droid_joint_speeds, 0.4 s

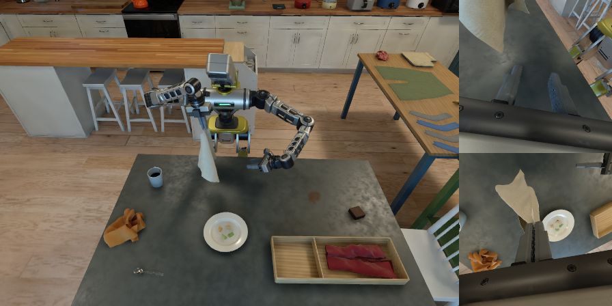R joints 118 27 -76 86 -65 104 -101, 421 -72 423, 10 20 -97, 18 96 22, 2. L joints 73 57 -82 87 145 -79 -97, 411 162 172, -33 -83 -44, -92 40 -6, 40. Torso joints 361. Base. Camera 1451 108 1210, -73 -4 -68, -5 100 -1

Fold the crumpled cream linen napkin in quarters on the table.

[0.08, -0.02, -0.05, 0.15, -0.13, -0.03, -0.43, 1.00, -0.20, 0.06, 0.05, 0.10, 0.19, 0.36, 0.06, 0.64, -0.001, 0.000, 0.000, 0.000]
